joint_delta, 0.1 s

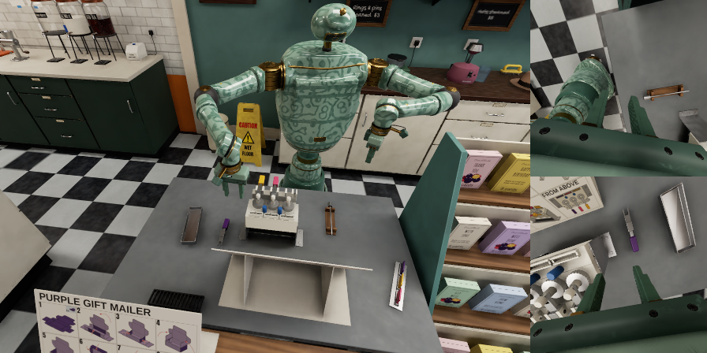R joints 90 62 -93 84 -121 100 10, 495 -424 204, -1 1 -100, -33 -94 0, 45. L joints 90 40 -88 121 122 -110 -12, 380 138 237, -1 -1 -100, 78 -63 0, 33. Torso joints 385. Base. Camera 1161 -395 858, -75 9 -66, 12 99 1

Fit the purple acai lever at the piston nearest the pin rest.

R439507504460518419460503 B500500500
